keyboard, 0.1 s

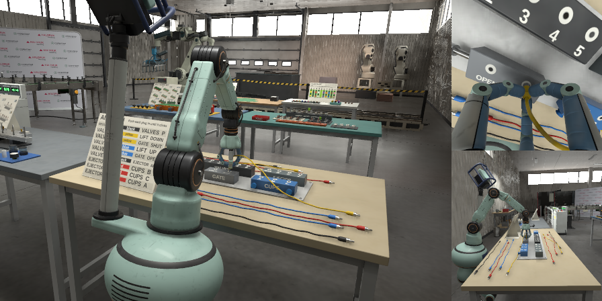R 31 437 1372, 0 100 0, 89 0 -46, 9, tips 0 -12 131, 11 6 132, -11 6 132. Base. Camera 510, 1 25 97, 100 -3 0

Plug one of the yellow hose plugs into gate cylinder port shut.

> f3 x9
